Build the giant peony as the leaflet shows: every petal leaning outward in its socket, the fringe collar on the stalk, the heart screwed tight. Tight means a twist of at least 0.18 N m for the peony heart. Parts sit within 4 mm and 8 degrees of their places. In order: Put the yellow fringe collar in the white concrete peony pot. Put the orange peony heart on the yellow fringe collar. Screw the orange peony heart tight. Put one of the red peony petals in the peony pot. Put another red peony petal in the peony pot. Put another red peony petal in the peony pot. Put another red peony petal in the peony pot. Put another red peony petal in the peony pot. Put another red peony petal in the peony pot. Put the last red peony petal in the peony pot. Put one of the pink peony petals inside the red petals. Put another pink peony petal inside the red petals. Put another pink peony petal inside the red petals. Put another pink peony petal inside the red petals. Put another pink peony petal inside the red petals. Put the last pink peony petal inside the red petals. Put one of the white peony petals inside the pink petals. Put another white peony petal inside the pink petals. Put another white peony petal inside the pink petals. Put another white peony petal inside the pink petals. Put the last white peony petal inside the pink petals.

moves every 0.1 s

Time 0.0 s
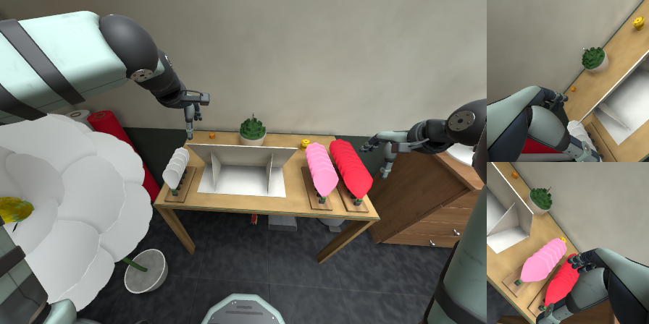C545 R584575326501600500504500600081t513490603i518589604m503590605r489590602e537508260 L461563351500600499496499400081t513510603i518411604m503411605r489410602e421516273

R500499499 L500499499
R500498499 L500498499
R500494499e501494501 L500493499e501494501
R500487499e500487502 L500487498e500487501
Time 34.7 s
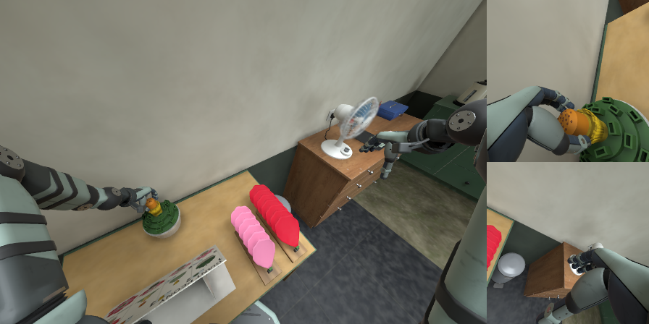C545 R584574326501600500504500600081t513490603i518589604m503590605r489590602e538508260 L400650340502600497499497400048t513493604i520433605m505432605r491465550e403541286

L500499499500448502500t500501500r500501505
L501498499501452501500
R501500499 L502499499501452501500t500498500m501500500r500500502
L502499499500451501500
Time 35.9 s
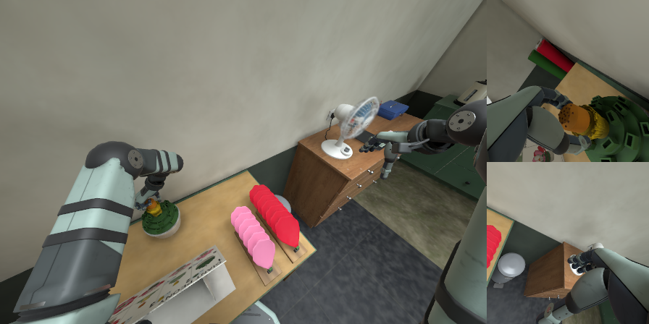C545 R584575326501600500504500600081t513490603i518589604m503590605r489590602e538508259 L400650340500600500585501553050t513492604i520430605m506429605r491466555e434557306

hold
L500499498500500500500
hold
hold
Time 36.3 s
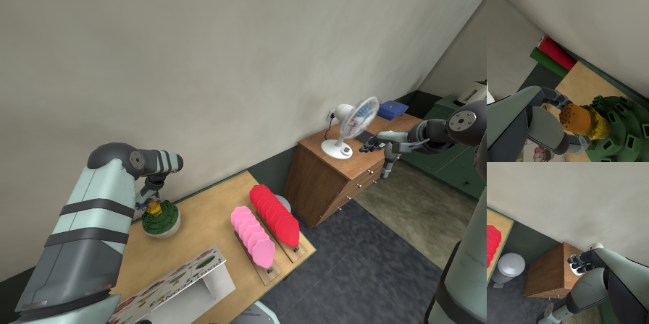C545 R584575326501600500504500600081t513490603i518589604m503590605r489590602e537508260 L400650340499600500583501556050t513492604i520430605m506429605r491466555e434558306

L500499499500501500500t500497500i500503500m500503500
L500499499500502500500t500494500i500505500m500505500
L500499499500504500500
L501499498500506500500t500495500i500505500m500505500
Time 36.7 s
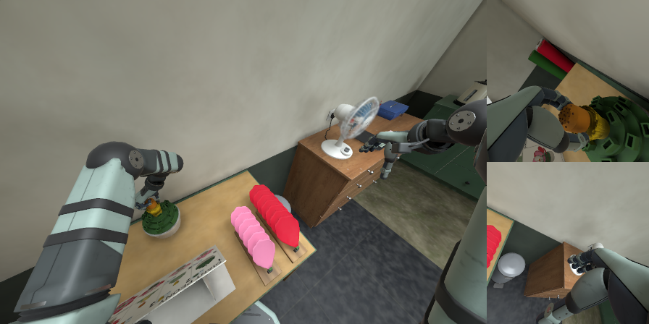C545 R584575326501600500504500600081t513490603i518589604m503590605r489590602e538508259 L400650340499600499585501553042t513488604i520434605m506433605r491466555e434558306

L501499498500511500500t500496500i500505500m500505500
L500499499500520500500t500496500i500505500m500505500
L500499500500529499500t500496500i500499500m500505500
L501499500500540499500t500496500i500499500m500499500
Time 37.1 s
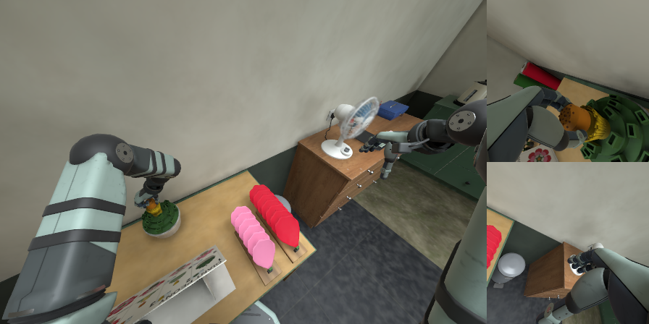C545 R584575326501600500504500600081t513490603i518589604m503590605r489590602e538508260 L399650340500600499598501519033t513483604i520435606m505438605r491466555e432552304

L502499500500547499500t500496500
L502498500500549499500t500496500
L501498500500549499500t500496500
L501498499500549500500t500496500m500501500
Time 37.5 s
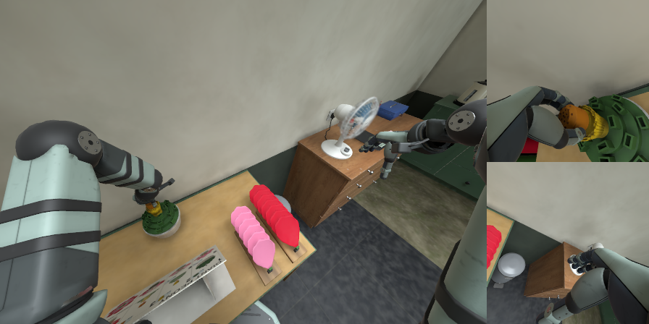C545 R584575326501600500504500600081t513490603i518589604m503590605r489590602e538508260 L399650339500600498585499447033t513479605i520434606m505434605r491466555e426541298

L501498499501549500500t500497499i500503499m500503499
L501499500500548499500t501489497i499507499m500507498r500500498
L501498500500548499500t502482494i499511498m500511497
L501498500500549500500t502483495i499509499m500509498r500500498
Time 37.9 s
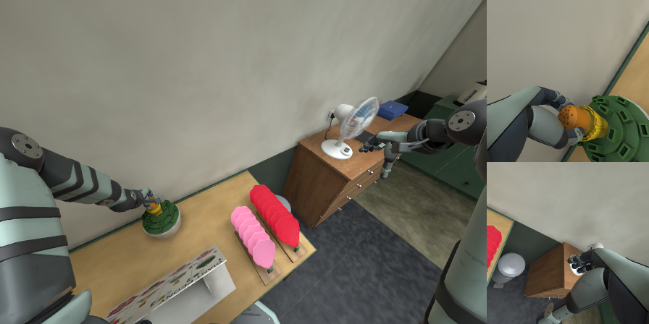C545 R584574326501600500503500600081t513490603i518589604m503590605r489590602e538508260 L399650339500600498527498404030t512478604i520436605m505436605r491466554e411537289

L502498501500549500500t502487496i500507499m500507498r500500498
L503498501500550499500t502485496r500500498
L503498500500550499500t502483495i499507499m501508498r500500498
L504498500501550499500t503480494i499508499r500500498
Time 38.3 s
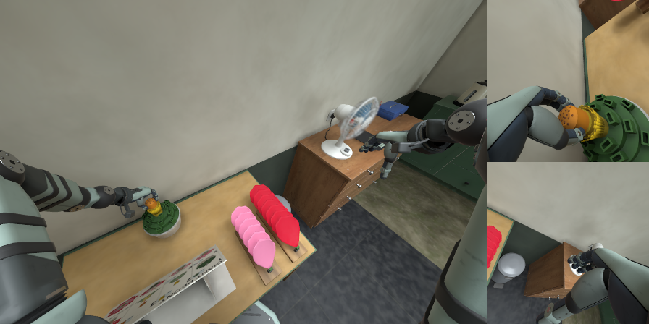C545 R584574327501600500504500600081t513490603i518589604m503590605r489590602e539508260 L399650340499600499453498412030t512479604i520437605m505437605r491466551e402543286

L505498500500550499500t503479494m501509498r500500498
L505498500500549499500t503479493m500508498r500499498
L505498499500543499500r500499498
L505498498500535499500
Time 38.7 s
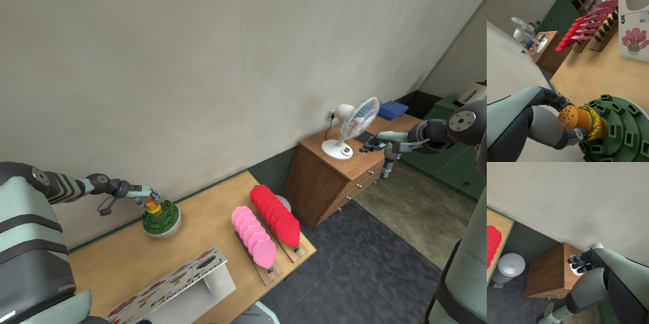C545 R585575326501600500504500600081t513490603i518589604m503590605r489590602e539508260 L399650339499600500408499462030t512479604i520437605m505437605r491465549e399555289

L505498498500528499500r500499498
L504498498499521499500
L504498498499512500500
hold
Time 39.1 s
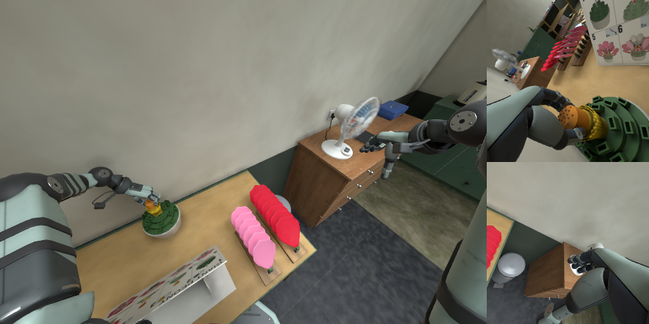C545 R585575326501600500504500600081t513490603i518589604m503590605r489590602e539508259 L398650339499600499401499487029t512479604i520437605m505437605r491464547e398564290

hold
hold
L502498498500500500500
hold
hold
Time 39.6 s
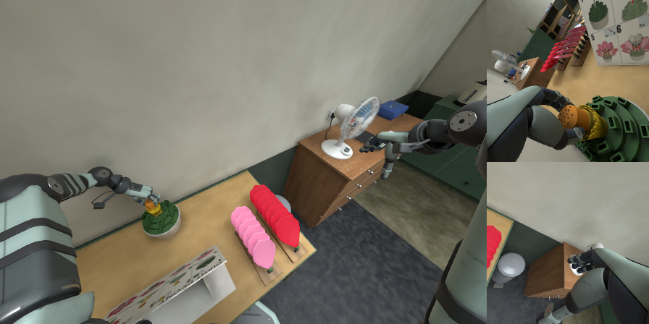C545 R584575326501600500504500600081t513490603i518589604m503590605r489590602e538508259 L398650339499600500401499488029t513478604i520436605m504436605r491464547e397564290

hold
L501498498500500500500
hold
Lt503481494i499510498m501510497
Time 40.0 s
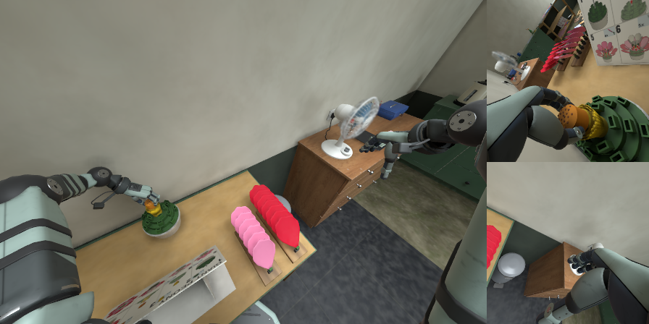C545 R584575326501600500504500600081t513490603i518589604m503590605r489590602e538508259 L397650339499600500401499488029t513478604i520436605m505436605r491464547e396565290

hold
L503498498t502486496i499508499m500508498
L505498497499496500500t500495499i500503500m500503500
L506498497499490500500t499500500i500499500m499500500
L506498497499481500500m500499500
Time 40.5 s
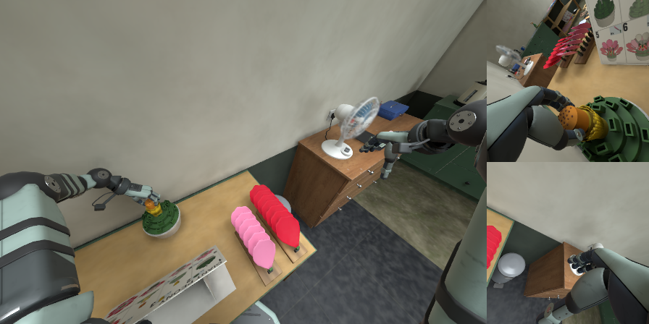C545 R584574326501600500504500600081t513490603i518589604m503590605r489590602e538508259 L399650339500600500402500478032t511481604i520436606m504436605r491464547e397562290

L505499498499471500500t502499500i500498500m500498500
L504499499499457500500t502499500i500498500
L503498499499447501500t503501500i500496500m500497500
L503498499499443501500t503507500i500493500m500494500r500501502
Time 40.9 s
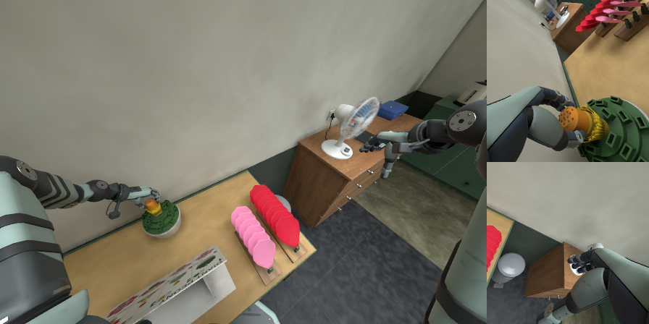C545 R584575326501600500504500600081t513490603i518589604m503590605r489590602e538508260 L399650339500600499437499422038t511483605i520432605m504433605r491464547e399549287

L503499499500442501500t503511500i500493500m501493500r500501504
L502499498500442501500t502511500i500496500m501496500r500501504
L502499498500444500500t500506500i500500499r500501505
L502499499500447500500t499501500i500502500m500501500r500501504
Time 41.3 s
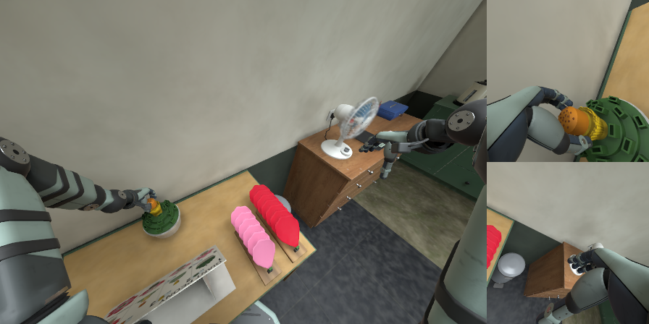C545 R584575327501600500504500600081t513490603i518589604m503590605r489590602e538508260 L400650340502600499519499402053t513493605i520428605m505428605r491466552e406539287

L502499499500452501500m500502500r500501504
L503499499500452501500
L503499499500451501500m500501500
L502500499500450501500
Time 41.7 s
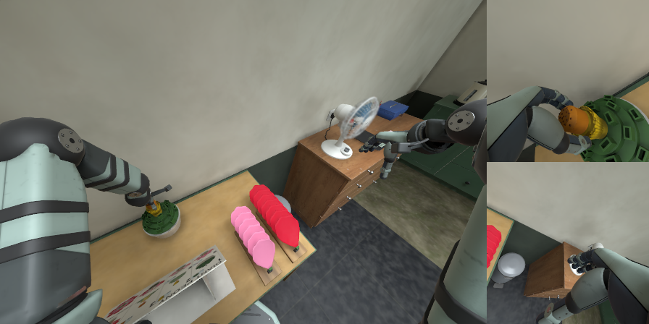C545 R584575326501600500504500600081t513490603i518589604m503590605r489590602e538508260 L400650340501600500581499441050t513492605i520429605m505429605r491467555e422538295

L501500499499447500500
L501500499499443500500
L500500499500442501500
L500501498500447501500
